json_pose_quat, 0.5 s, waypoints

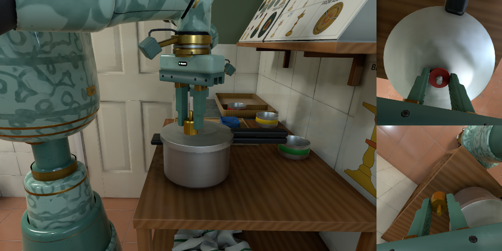R 420 -225 1067, 1 -1 -100, -81 58 -1, 26. L 441 -28 1009, 0 0 -100, 0 -100 0, 32. Base. Camera 415 -646 1207, 0 94 -33, 100 0 1
{"right": {"position": [0.420, -0.225, 1.067], "rotation": [0.000, 0.456, -0.890, 0.006], "gripper": 0.026}, "left": {"position": [0.441, -0.028, 1.009], "rotation": [0.000, -1.000, 0.000, 0.001], "gripper": 0.032}, "base": [0.000, 0.000, 0.000]}

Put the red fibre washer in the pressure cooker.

{"right": {"position": [0.420, -0.224, 1.067], "gripper": 0.000}, "left": {"position": [0.441, -0.028, 1.004], "gripper": 0.050}}
